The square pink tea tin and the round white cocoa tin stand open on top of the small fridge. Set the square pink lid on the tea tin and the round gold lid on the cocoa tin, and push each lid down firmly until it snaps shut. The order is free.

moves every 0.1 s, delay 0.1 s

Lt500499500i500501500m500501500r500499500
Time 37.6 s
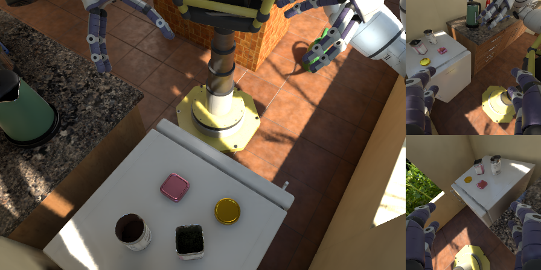C561 R451669420544562435410534471202t529383735i529616735m471616735r471384735e322682514 L577657427424563486480498598202t529617735i529383734m471383734r471617734e705702425

L498502495t500488500i500512500m500512500r500488500
L494505487500498500500i500512500m500512500
L489509477500497499500t500489500i500511500m500511500r500489500
L486512471500496499500t500494500i500511500m500511500r500489500
L483514465500493499500t500495500i500511500m500511500r500489500
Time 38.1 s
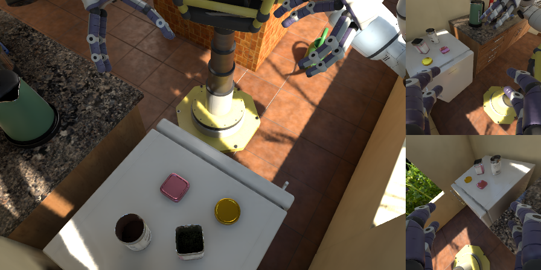C561 R451669420544562435410533471202t529383735i529616735m471616735r471384735e322682513 L572662416426565483476498597176t529602735i529401735m471401735r471600735e703703423

L481516459500491499500t500495500i500511500m500511500r500489500
L481517457499490499500t500493500i500511500m500511500r500489500
L480518455499488499500t500492500i500511500m500511500r500489500
L480517456499487499500t500492500i500511500m500511500r500489500
L480517456499487499500t500492500i500511500m500511500r500489500e483504486
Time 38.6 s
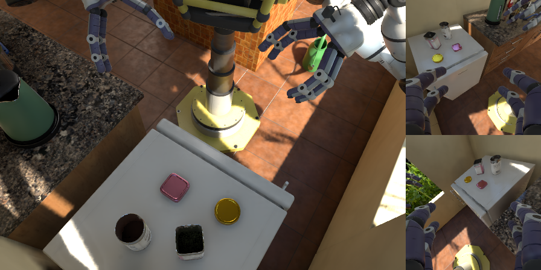C561 R451669420544562435410533471202t529383735i529616735m471616735r471384735e322681513 L563671394432568473460497592150t529592735i529416735m471416735r471584735e697703417

L480517456498488499500t500491500i500512500m500512500r500488500e480506485
L480517456498488499500t500491500i500512500m500512500r500488500e479505485
L479517457499487499500t500491500i500512500m500512500r500488500e477504484
L479518455499487499500t500491500i500505500m500505500r500495500e475504484
L480517456498488498500t500490500i500505500m500505500r500495500e477505485
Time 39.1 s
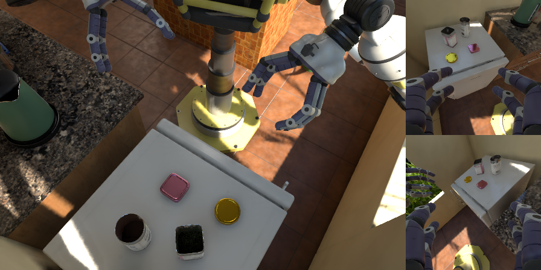C561 R451670420544562435410533471202t529383735i529616735m471616735r471384735e322681513 L552681369441571461442497581120t529578735i529432735m471432735r471568735e684705407

L480518455498489498500t500490500e476506486
L479517455498490499500t500499500i500501500m500501500r500499500e475507487
L479518454499491499500t500494500i500514499m500514499r500486499e475508488
L479518454498493500500i500501500m500501500r500499500e477508491
L479518454498495500500t500488499i500515499m500515499r500485499e480509493
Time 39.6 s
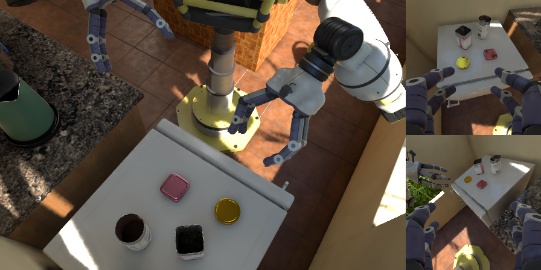C561 R451669420544562435410533471202t529383735i529616735m471616735r471384735e322681513 L540692341451573453430499571101t529566735i529440734m471440734r471560734e669708399

L480519456t500498499i500493500m500493500r500507500e483511495
L480519456t500501500e483511496
L480522457
L479524460i500496500m500496500r500504500
L482524466
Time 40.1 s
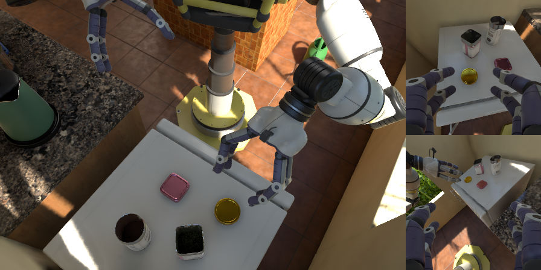C561 R451669420544562435410533471202t529383735i529616735m471616735r471384735e322681513 L529704319452574453429499570105t529566735i529435734m471435734r471565734e658711395

L485524474
L489520482
L492516489
L495510494
L498504498
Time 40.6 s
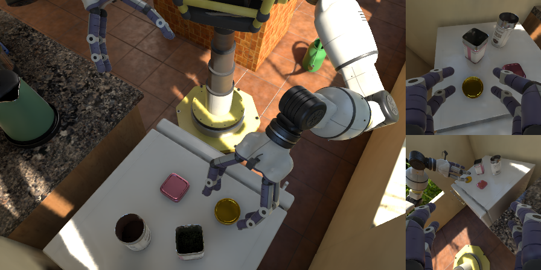C561 R451669420544562435410533471202t529383735i529616735m471616735r471384735e322682514 L524712311452573451429500570105t529566735i529435734m471435734r471565734e654715395

hold
hold
L500501499t500499500i500501500m500501500r500499500
L498506497t500495500i500505500m500505500r500495500
L495511495499500501500
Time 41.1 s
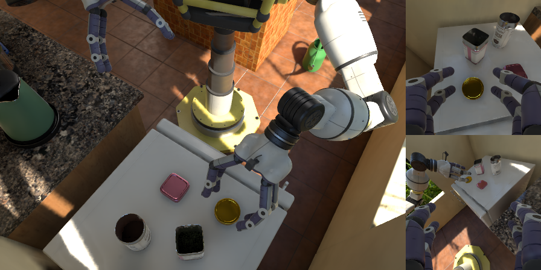C561 R451669421544562435410534471202t529383735i529616735m471616735r471384735e322682514 L524713310452572451428500570103t529564735i529436734m471436734r471564734e654716396

L494517494t500495500i500505500m500505500r500495500e497512504
L496519495t500496500i500505500m500505500r500495500e498513505
L498517496t500488498i500517498m500517498r500483498
L499513498t500495500i500506500m500506500r500494500
L500508500t500486498i500519497m500519497r500481497
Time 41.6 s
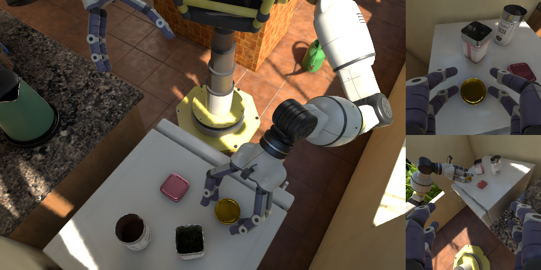C561 R451669420544562435410534471202t529383735i529616735m471616735r471384735e322682514 L522722308451572450428500570077t529552734i529450733m471449733r471551733e653721398

L500505501t500501501i500497501m500497501r500503501
Li500496501m500497501r500503501
L500504500r500504501
Lt500496500i500505500m500504500r500496500
Lt500488498i500517497m500515497r500485497
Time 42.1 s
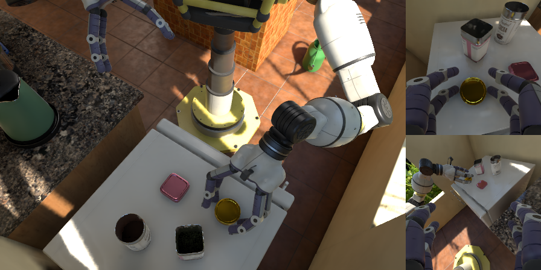C561 R451669420544562435410534471202t529383735i529616735m471616735r471384735e322682514 L522723308451572450428500570078t529552735i529448734m471446735r471554734e653722398

L500501500t500478496i500531493m500529494r500470494
Lt500502500i500496501m500503500r500497500
Lt500509502m500503501
hold
Lm500505500r500496500
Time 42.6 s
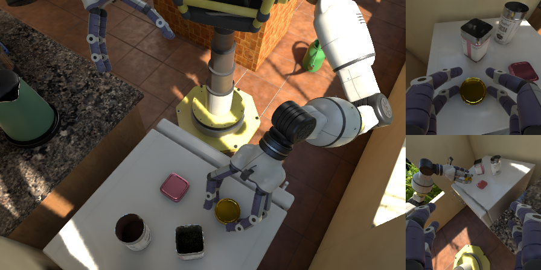C561 R451669420544562435410534471202t529383735i529616735m471616735r471384735e322682514 L522723308451571450428500570072t529549735i529452735m471447735r471553735e653722398

Lm500506500r500495500
hold
L500498500m500507499r500494500
L499492500r500493499
L499483500m500508499
L500473500m500508499r500492499
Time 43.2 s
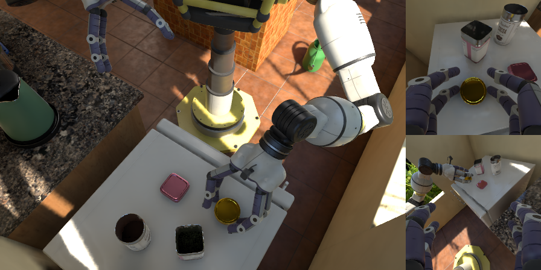C561 R451669420544562435410534471202t529383735i529616735m471616735r471384735e322682514 L522718308451571450428500570073t529549735i529451735m471448735r471553735e653720397

L499464499r500491499
L495457499m500509498e485478486
L488454499r500490498e477476484
L478453497500499500500m500510498e469472482
L468459495r500489498e461471482
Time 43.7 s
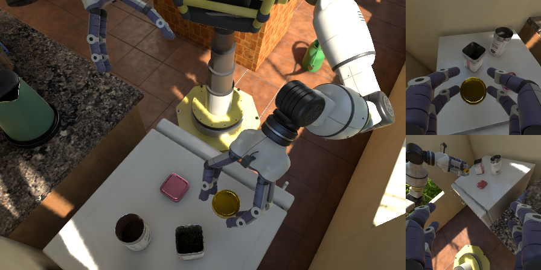C561 R451669420544562435410533471202t529383735i529616735m471616735r471384735e322682513 L517697307451571450428499570073t529549735i529451735m471448735r471552735e644708389

L460470495r500489498e458476485
L459479494m500511498e461482489
L462487495r500488498e465486492
L468492496m500512498e473491495
L475495497e479494497
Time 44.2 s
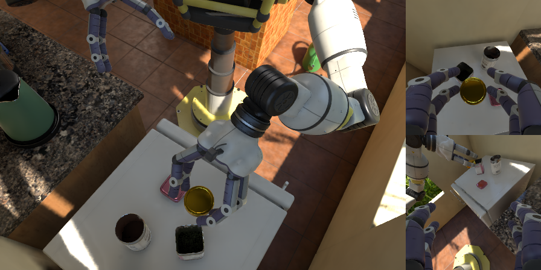C561 R451669420544562435410533471202t529383735i529616735m471616735r471384735e322682513 L497686304452572451428500569073t529549735i529451735m471448735r471552735e623697383

L484497498m500513497r500487497
hold
Lr500486497
Lm500514498
Lr500485497
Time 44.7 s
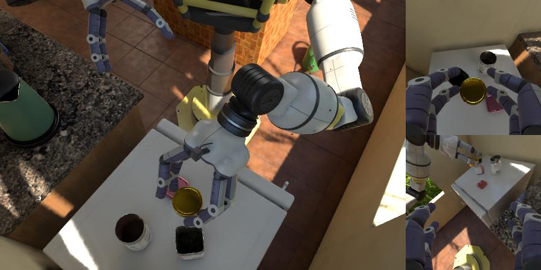C561 R451669420544562435410534471202t529383735i529616735m471616735r471384735e322682514 L493685304452572449428500569073t529549735i529451735m471448734r471552735e620696383

Lm500515498
L495501498m500515497r500485497
L487501495m500516497r500484497
L477500491
L470500488m500517497
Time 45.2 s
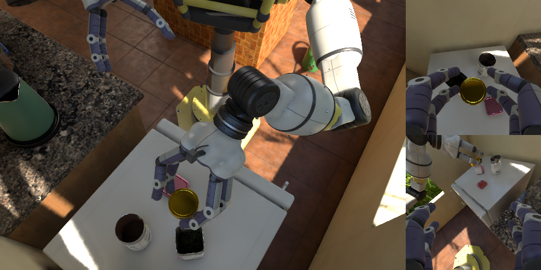C561 R451669420544562435410533471202t529383735i529616735m471616735r471384735e322682513 L488685301451572450428500569073t529549735i529451735m471448735r471552735e615695382

L463500486
L457501484m500518497r500483497e460488500
L454500483e457488502
L456500484r500482497e459487503
L462500486m500519497e465490504
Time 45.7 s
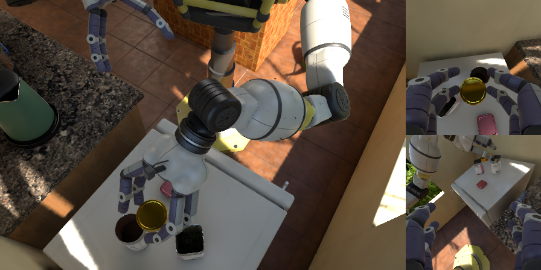C561 R451669420544562435410533471202t529383735i529616735m471616735r471384735e322681513 L465685293452573451428499570073t529549735i529451735m471448735r471552735e594686383

L468501488
L476503491r500481497
L486507495m500520496
L494509498
L499509499r500480496
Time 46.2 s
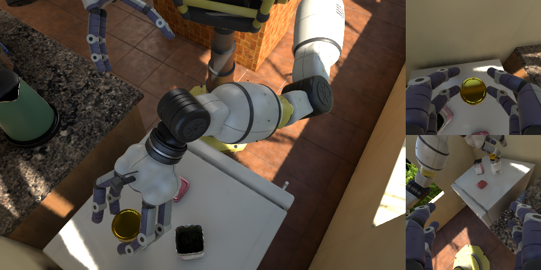C561 R451669420544562435410533471202t529383735i529616735m471616735r471384735e322682514 L454688288452572450428500569073t529549735i529451735m471448735r471552735e584684384

L500508500
L500507500m500521496r500479496
L500507500
L500507500r500478496
L500508500m500522496
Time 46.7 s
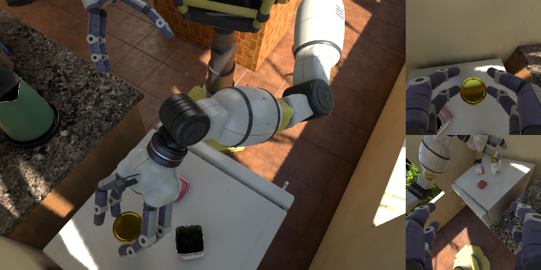C561 R451669421544562435410534471202t529383735i529616735m471616735r471384735e322682514 L455691288451571449428500569073t529549735i529451735m471448735r471552735e585687384

L500511500m500522495r500478495
L500514499r500477495
L500512499m500523495
L500506500
L500508499r500477495
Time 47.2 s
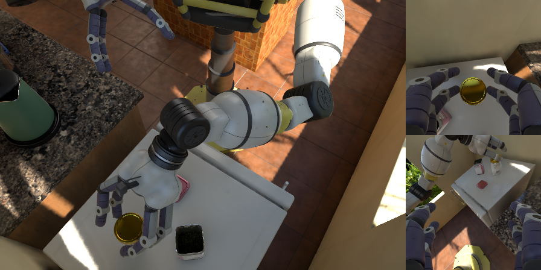C561 R451669421544562435410534471202t529383735i529616735m471616735r471384735e322682514 L455695288451571449428500569073t529549735i529451735m471448735r471552734e586689384

L500510499m500524495r500476495
L500510499
L500510499m500525495
L500510499
Lm500526495r500476496
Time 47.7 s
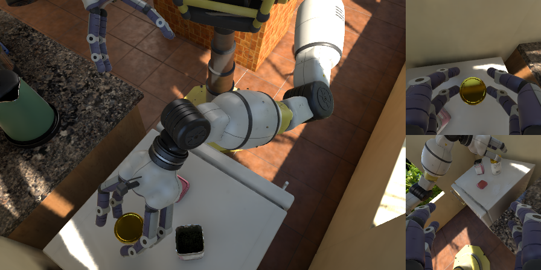C561 R451669421544562435410533471202t529383735i529616735m471616735r471384735e322682514 L454696289451571449428500569073t529549735i529451735m471448735r471551734e586689384

hold
Lm500527495
L500507499t500512500i500488500m500514497r500488498
L500502499t500524500i500476500m500500499r500503500
L500500499t500529500i500471500m500488500r500515501
Lm500483500r500520501
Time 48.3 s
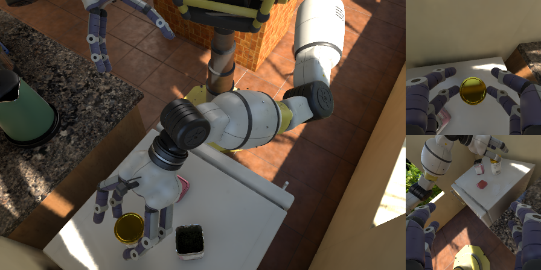C561 R451669420544562435410534471202t529383735i529616735m471616735r471384735e322682514 L455696288451572450428500569124t529575735i529426735m471442734r471559735e586689384

Lm500479500r500523500
Lm500482500r500517500
Lm500488500r500510499
Lm500493500
hold
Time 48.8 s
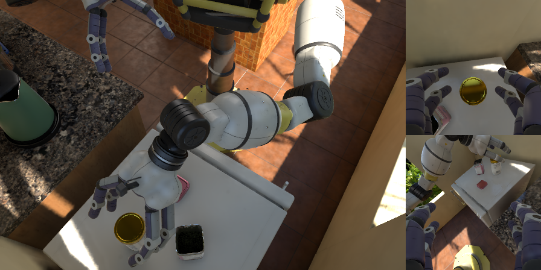C561 R451669420544562435410534471202t529383735i529616735m471616735r471384735e322682514 L455696288451571449428500569134t529580735i529420735m471421735r471579735e586689384

L500496500t500485500i500511500m500512500r500488500
L501490501m500512500
L505486508t500488500i500512500m500512500r500488500e502498499
L511487516t500498500i500505500r500495500e509502498
L517493524500498500500t500497500i500505500m500505500r500495500e517510498
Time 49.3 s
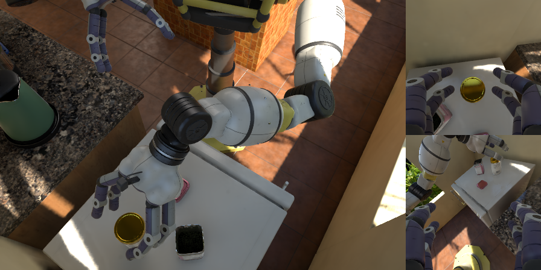C561 R451669420545562435411534471202t529383735i529616735m471616735r471384735e322682514 L458690293452571449427500569108t529566735i529432735m471433735r471567735e588688384

L522501532501497499500t500501500i500501500m500501500r500499500
L524509537501496499500t500492499i500513499m500513499r500487499
L525514539501495499500t500498500i500503500m500502500r500498500
L527517539502495499500t500490499i500513499m500513499r500487499e522522502
L526518538503495498500t500502500i500496500m500496500r500504500
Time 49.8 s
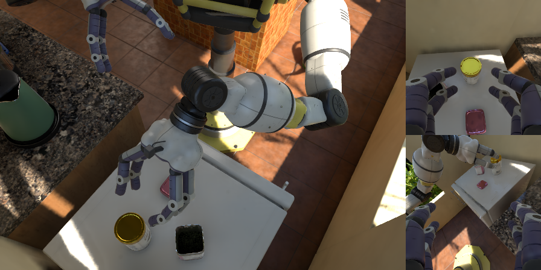C561 R451669421545562435411534470202t529383735i529616735m471616735r471384735e322682514 L470694311456570444422500562095t529561734i529440734m471441734r471559734e603700384

L525521537503495498500m500496500r500504500
L522522534503495498500
L518524527e511516504
L513526521503498497500e508516505
L509524512e506512504
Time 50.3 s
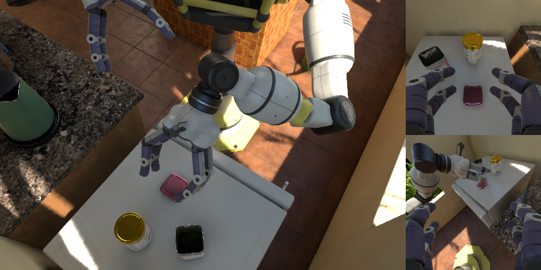C561 R451669420545562435411534471202t529383735i529616735m471616735r471384735e322682514 L482708328461571442417500556100t529563734i529437734m471437734r471563734e613711387

L504519506
L501513502
L499506501501500499500
hold
hold
